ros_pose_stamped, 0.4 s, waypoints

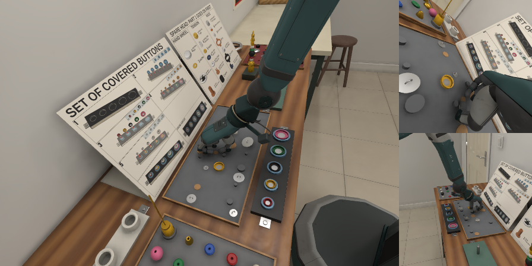R 532 343 5, 13 -7 -99, 70 71 4, 6, tips 18 32 106, 18 62 107, 6 44 74. Camera 253 643 474, 55 -49 -68, -74 -67 -12
pose: {position: {x: 0.5322, y: 0.3428, z: 0.0048}, orientation: {x: 0.382, y: 0.921, z: -0.007, w: 0.073}}
gripper: {position: 0.0061}
thumb: {thumb_x: 0.0177, thumb_y: 0.0317, thumb_z: 0.1063}
index: {index_x: 0.0179, index_y: 0.0620, index_z: 0.1074}
middle: {middle_x: 0.0060, middle_y: 0.0436, middle_z: 0.0740}

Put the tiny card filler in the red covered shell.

pose: {position: {x: 0.5322, y: 0.3430, z: 0.0027}, orientation: {x: 0.381, y: 0.922, z: -0.005, w: 0.072}}
gripper: {position: 0.0000}
thumb: {thumb_x: 0.0177, thumb_y: 0.0368, thumb_z: 0.1059}
index: {index_x: 0.0189, index_y: 0.0580, index_z: 0.1074}
middle: {middle_x: 0.0064, middle_y: 0.0436, middle_z: 0.0740}
